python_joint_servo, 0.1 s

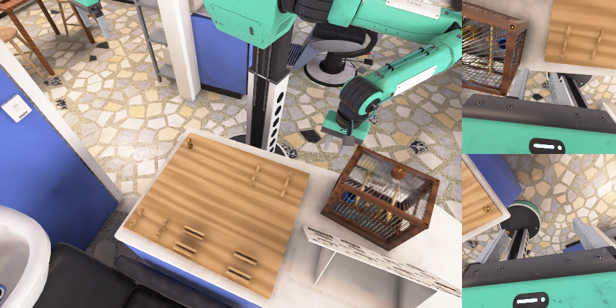R joints 104 70 -92 119 -80 97 -130, 475 -348 468, 0 0 -100, 0 -100 0, 110. L joints 106 114 -117 133 76 -86 33, 284 508 298, 0 1 -100, 20 -98 -1, 36. Torso joints 890. Base. Camera 840 585 930, -44 -39 -81, -65 76 -2
right.servo_j([1.807, 1.215, -1.597, 2.084, -1.402, 1.701, -2.262])
right.gripper.move(0.110)
left.servo_j([1.850, 1.988, -2.044, 2.329, 1.329, -1.496, 0.583])
left.gripper.move(0.036)
torso.move(0.890)
base.move(0.000, 0.000, 0.000)

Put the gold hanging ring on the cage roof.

right.servo_j([1.808, 1.214, -1.597, 2.082, -1.401, 1.702, -2.263])
left.servo_j([1.836, 1.849, -2.146, 2.388, 1.277, -1.415, 0.825])
torso.move(0.889)
